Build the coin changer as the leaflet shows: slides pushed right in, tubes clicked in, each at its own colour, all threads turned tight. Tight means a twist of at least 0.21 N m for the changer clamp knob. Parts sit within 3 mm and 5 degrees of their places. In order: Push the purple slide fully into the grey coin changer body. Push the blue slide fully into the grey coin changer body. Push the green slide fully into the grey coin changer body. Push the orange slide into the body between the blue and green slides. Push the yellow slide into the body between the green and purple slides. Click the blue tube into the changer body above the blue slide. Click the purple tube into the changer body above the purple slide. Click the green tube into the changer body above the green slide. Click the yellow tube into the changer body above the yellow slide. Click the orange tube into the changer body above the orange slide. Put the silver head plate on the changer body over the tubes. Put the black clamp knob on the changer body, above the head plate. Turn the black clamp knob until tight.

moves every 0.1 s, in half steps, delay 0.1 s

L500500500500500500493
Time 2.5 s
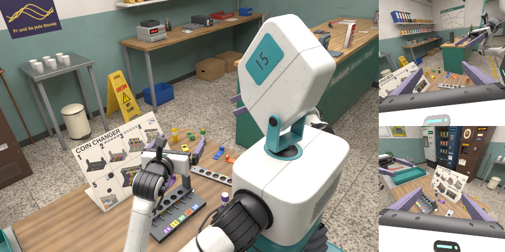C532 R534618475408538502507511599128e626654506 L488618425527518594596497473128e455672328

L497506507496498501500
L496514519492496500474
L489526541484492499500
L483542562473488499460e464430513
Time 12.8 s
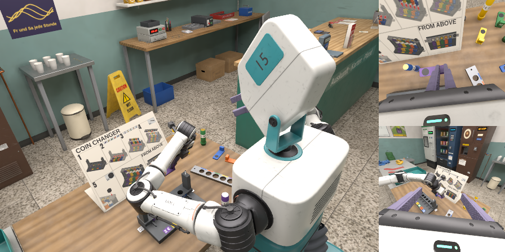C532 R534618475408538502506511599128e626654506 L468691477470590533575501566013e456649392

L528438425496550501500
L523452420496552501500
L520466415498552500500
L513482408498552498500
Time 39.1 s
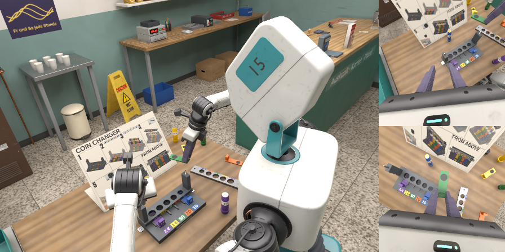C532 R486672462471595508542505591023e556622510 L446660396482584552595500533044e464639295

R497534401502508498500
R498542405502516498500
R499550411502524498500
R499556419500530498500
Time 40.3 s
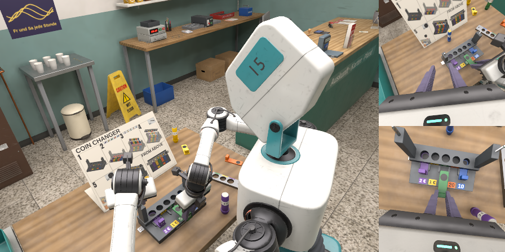C532 R486703416481596521572500569023e520632474 L446660396482584552595500533044e464639295

R500516500
R500504500
hold
hold
R495504505498502498500
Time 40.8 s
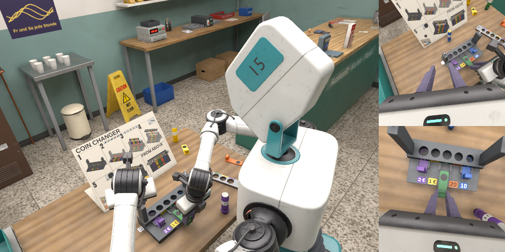C532 R486707416481596520572500570023e520634474 L446660396482584552595500533044e464639295

R490508510
R483508518498502498500
R478504525
R475502527
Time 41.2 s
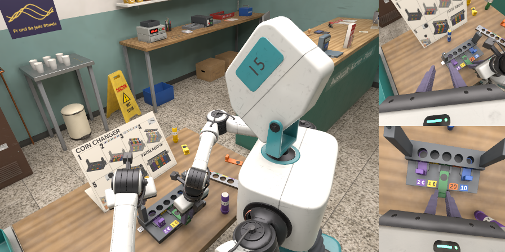C532 R484709418482596519573500569023e521635475 L446660396482584552595500533044e464639295

R475500527
R475500527
R476500525
R481500520e503492506
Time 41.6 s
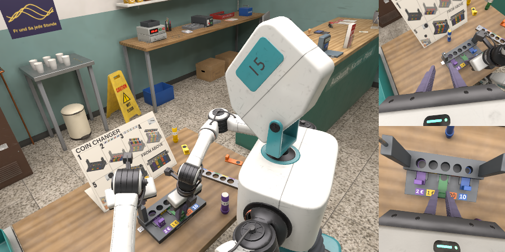C532 R478709424482597519573500569023e522635479 L446660396482584552595500533044e464639295

R485500517
R489500514
R490500512
R492500510
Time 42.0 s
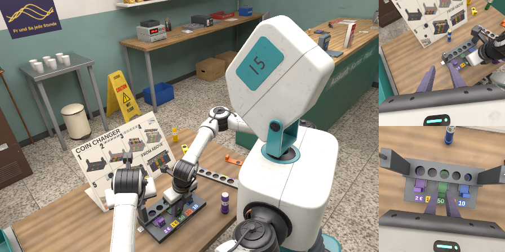C532 R474709428482597519573500569023e523634480 L446660396482584552595500533044e465638295

R493500507
hold
hold
hold
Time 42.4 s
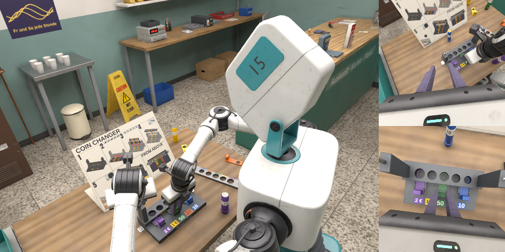C532 R473709429482597519573500569023e523634480 L446660396482584552595500533044e465638295

hold
R500500500500500500510
R500500500500500500504
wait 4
R500498500
R500488500
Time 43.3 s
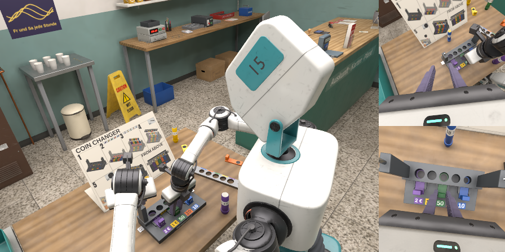C532 R473709429482597519573500569027e523634480 L446660396482584552595500533044e464638295

R502474502
R516462511502506500500
R533458524502512500503
R557468542504520499500
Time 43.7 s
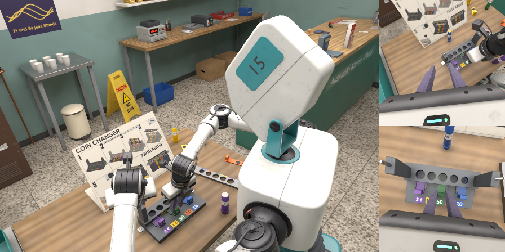C532 R474703430482597519574500568027e524631481 L446660396482584552595500533044e464638295

R571478552504526501504
R579488560504530501500
R580490568504534499500
R577494575504536499500
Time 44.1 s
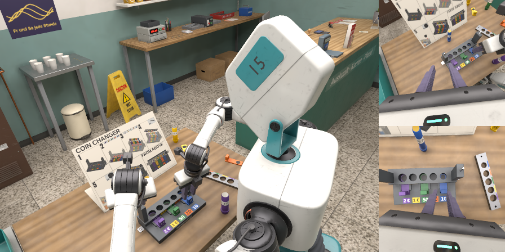C532 R489698441485596525585500553031e532628492 L446660396482584552595500533044e465638295

R572496580504538499500
R569500585502542498500e569492552
R563500586500542498503e577494550
R560502588500542500500
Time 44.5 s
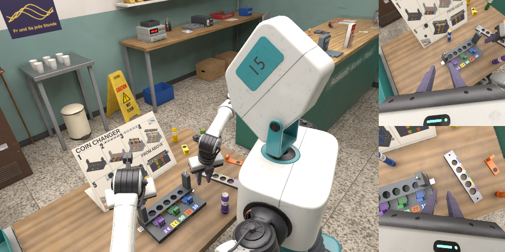C532 R506697461494595530597499522031e550627507 L446660396482584552595500533044e464639295

R556502591500544500504
R554502591500544498500
R552502590502542498505
R552502590502542500500
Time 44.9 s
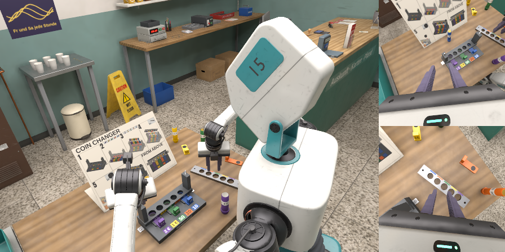C532 R517697479502596529600500493035e565628515 L446660396482584552595500533044e464639295

R552500590500540502500
R551498588498536500500e589498509
R549498584498532500500e580498503
R541510574498524500500e567504499
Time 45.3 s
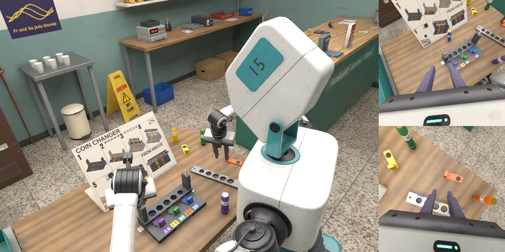C532 R528697499511596527593500464036e586629519 L446660396482584552595500533044e464639295

R531524557500516500500
R519528533
R509524515
R503516504500500500500
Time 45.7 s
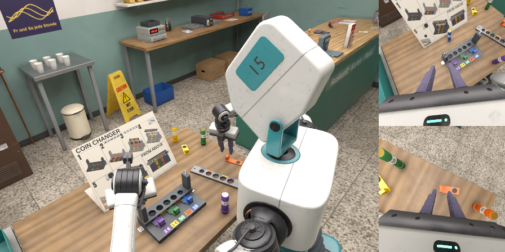C532 R535701511514596524587500452036e597631519 L446660396482584552595500533044e465638295

hold
R500500500
hold
R500502500
R501512504
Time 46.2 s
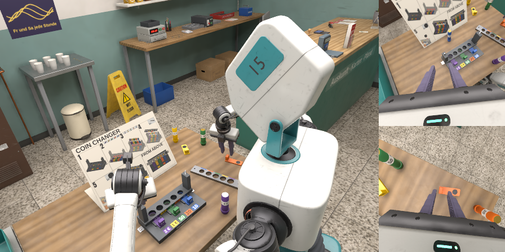C532 R536703512514596524587500452036e598632518 L446660396482584552595500533044e464638295

R502524508
R502532510
R502538512
R504536509502498502500
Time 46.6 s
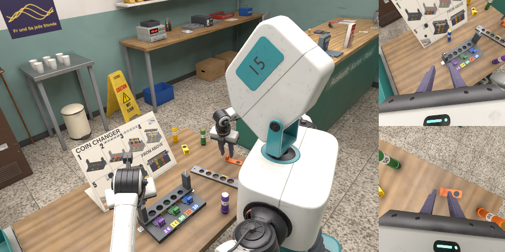C532 R536709514514596524587499452036e598633518 L446660396482584552595500533044e464638295

R502528508
R501514504
R500504502
hold
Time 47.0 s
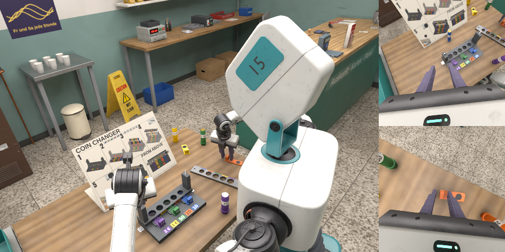C532 R536714515513596525588501452036e598635518 L446660396482584552595500533044e464638295

R500500500500500500464
hold
hold
hold
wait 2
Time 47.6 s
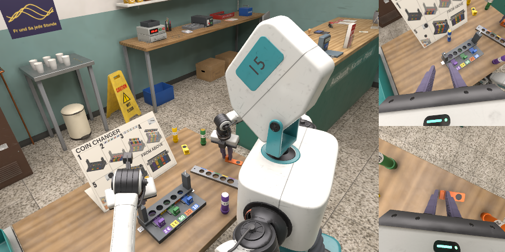C532 R536714515513596525588501452013e598635518 L446660396482584552595500533044e464638295

hold
hold
R500486500
R500472500500498500500
R498464498500488500500
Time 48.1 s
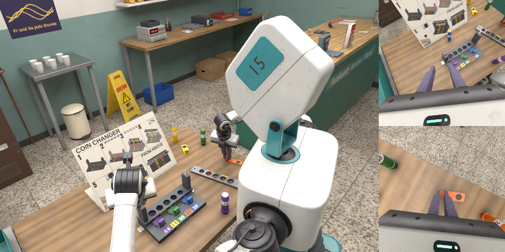C532 R536712515513596525588501452013e599634518 L446660396482584552595500533044e464638295

R491462498500474500500
R487472498500462500500
R483486495500452500500
R482496489500448502500
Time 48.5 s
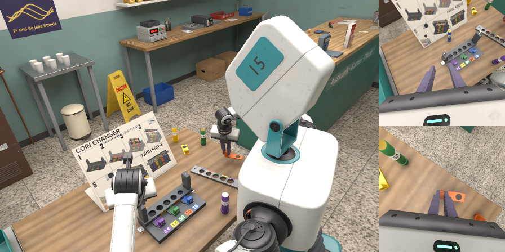C532 R535706515508596527595501469013e601633518 L446660396482584552595500533044e464638295

R479498484500450502500
R476496470500450502500e502492500 Le500498500
R471494457500448502500
R469494443500448500500
